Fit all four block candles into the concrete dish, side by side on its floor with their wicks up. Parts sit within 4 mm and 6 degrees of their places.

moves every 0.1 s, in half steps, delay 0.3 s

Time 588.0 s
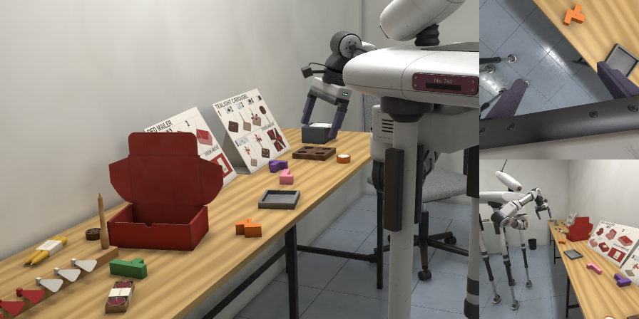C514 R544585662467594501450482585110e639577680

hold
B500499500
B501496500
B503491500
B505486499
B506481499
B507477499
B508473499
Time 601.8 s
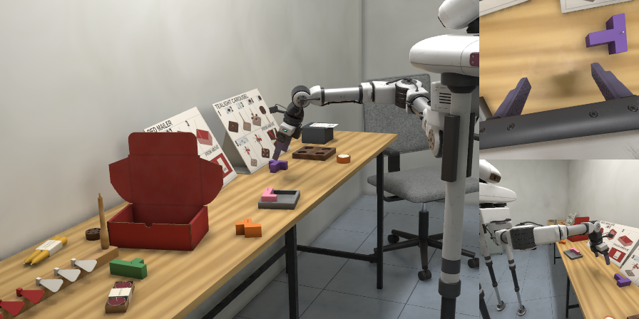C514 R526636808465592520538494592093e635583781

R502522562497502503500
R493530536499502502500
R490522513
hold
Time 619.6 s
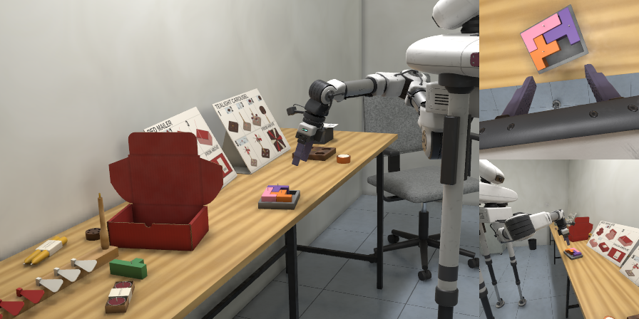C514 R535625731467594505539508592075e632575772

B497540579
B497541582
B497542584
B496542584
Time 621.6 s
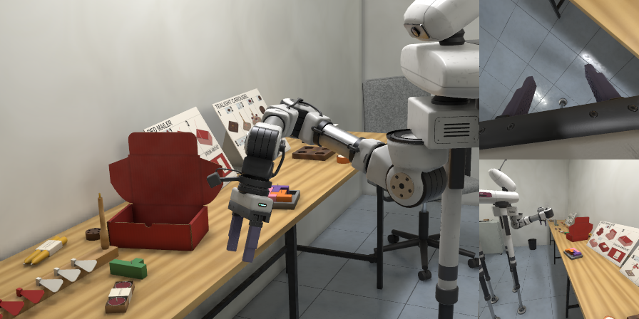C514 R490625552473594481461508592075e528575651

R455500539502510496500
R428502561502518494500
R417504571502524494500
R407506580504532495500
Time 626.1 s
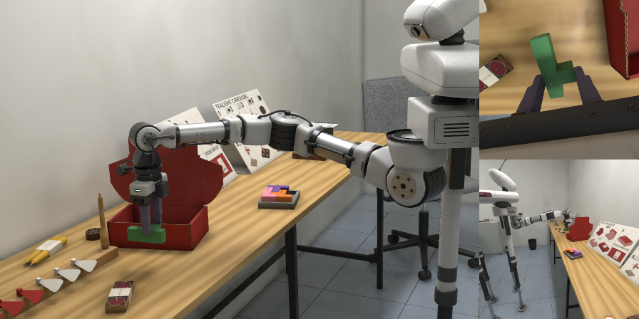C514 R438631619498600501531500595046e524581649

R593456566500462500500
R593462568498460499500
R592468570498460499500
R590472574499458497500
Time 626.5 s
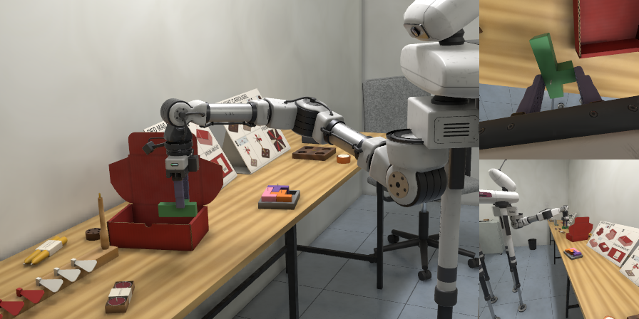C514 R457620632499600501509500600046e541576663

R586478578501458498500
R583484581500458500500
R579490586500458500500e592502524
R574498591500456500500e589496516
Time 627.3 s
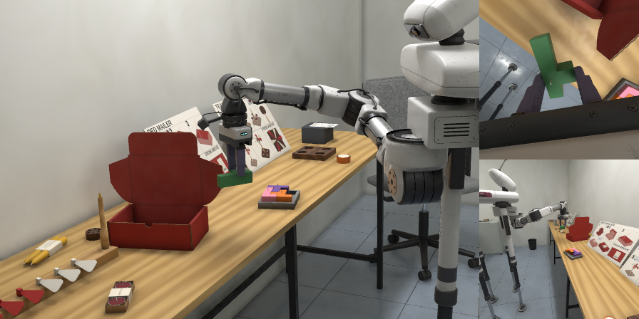C514 R493612665499600500450499587046e582576679

R545530604500458500500
R544534606500460500500
R544534606502462501500
R546534607502462501500
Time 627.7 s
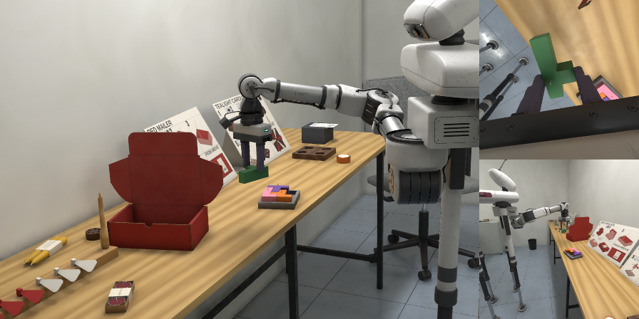C514 R502615683499600500430500571046e591577680

R546536607502464501500
R547538609502466501500
R549538610502468501500
R549538608503470499500
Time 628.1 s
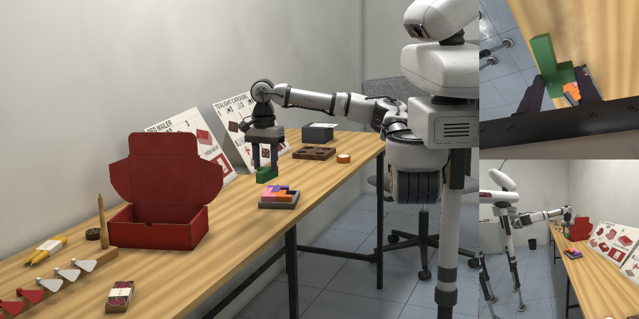C514 R511622704499600500414500550046e597583681

R546536600501476498500
R540538589500482500500
R526538561
R514538532502496501500
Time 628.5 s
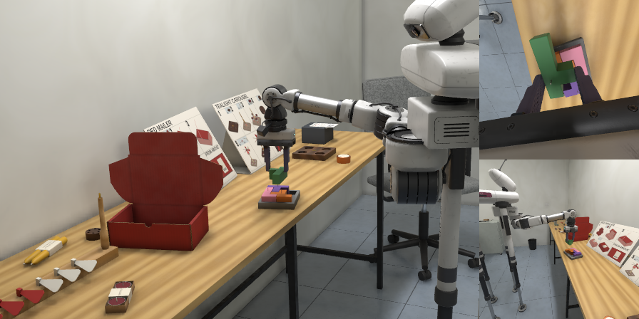C514 R521629726499600500405499530046e599588682

R504524511
hold
hold
hold
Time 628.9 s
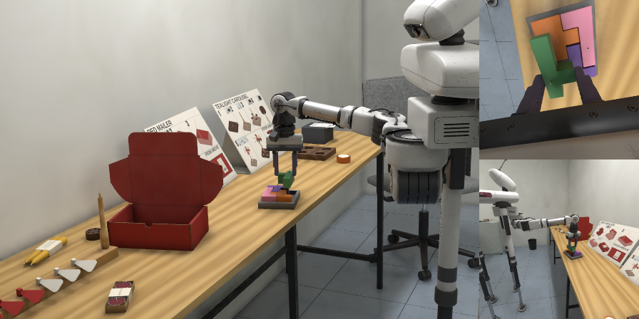C514 R527637739500600500402500522046e597592683

R504510502
R508518501
R508522501
R502516501
R500518500
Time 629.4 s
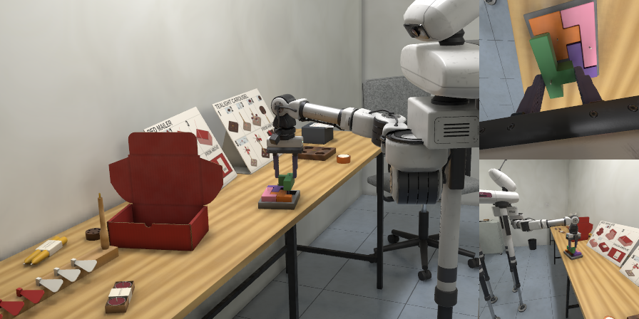C514 R527639740499600500402499522046e597593683

R500522500
R500524500
R500522500500502500500
R500518500
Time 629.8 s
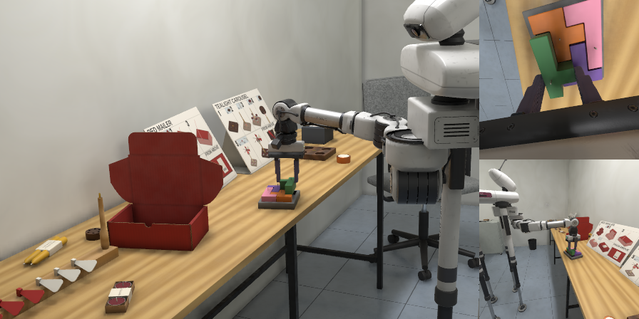C514 R528643740500600500402499522046e598595683

R500512500
hold
hold
hold
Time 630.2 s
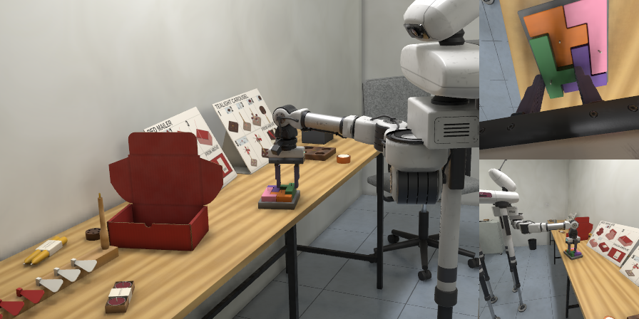C514 R529647740500600500403500523046e599597683

R500500500500500500510
R500500500500500500506
hold
hold
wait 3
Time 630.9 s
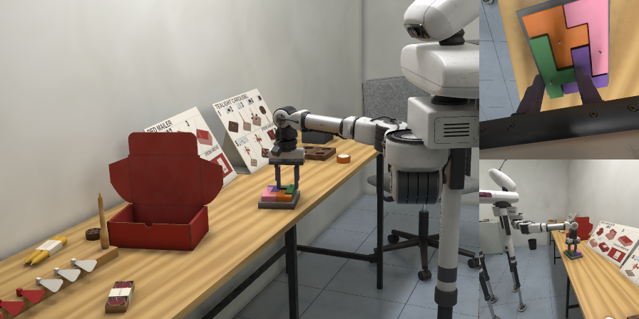C514 R528648740500600500403499523050e599598683

hold
R500470500
R501440498
R506410487
R513404475
R516412468
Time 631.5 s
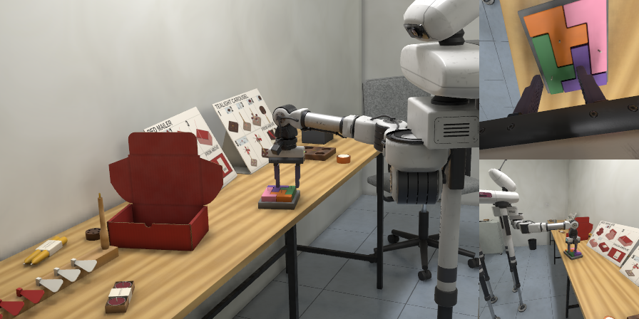C514 R528644740500600500403499523052e599597683

R514434467
R507466479
R504488491
hold
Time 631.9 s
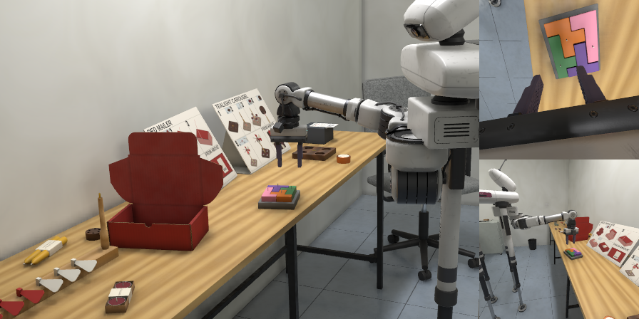C514 R531626734499600501403499523052e602587681

R500500500
hold
hold
hold
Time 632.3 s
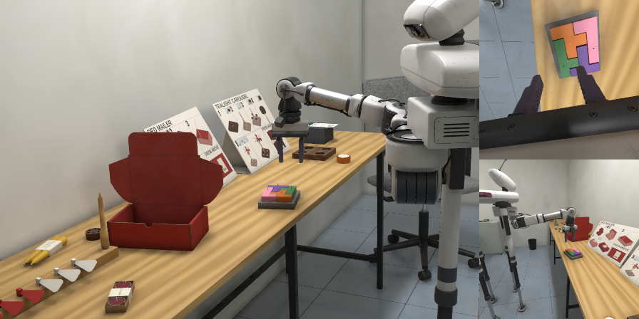C514 R531624733499600500403499523052e603586681

hold
hold
hold
hold
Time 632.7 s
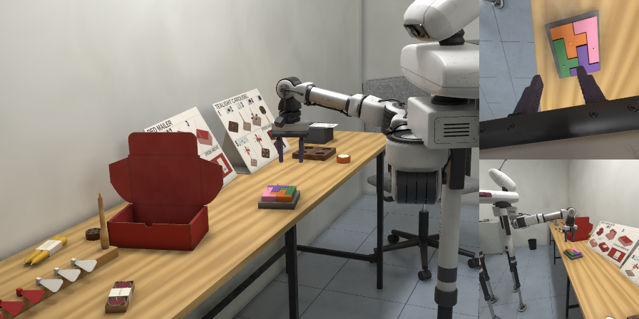C514 R531624733500600500403499523052e603586681

hold
hold
hold
hold
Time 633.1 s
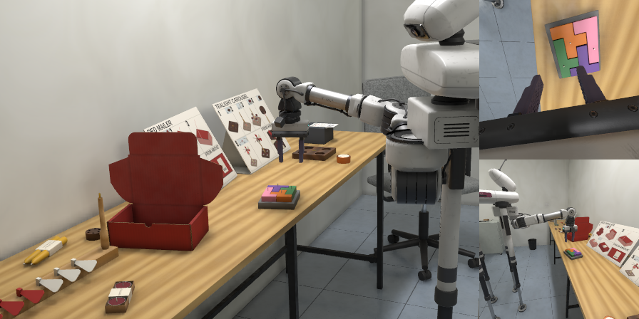C514 R531624733500600500403499523052e603586681

done
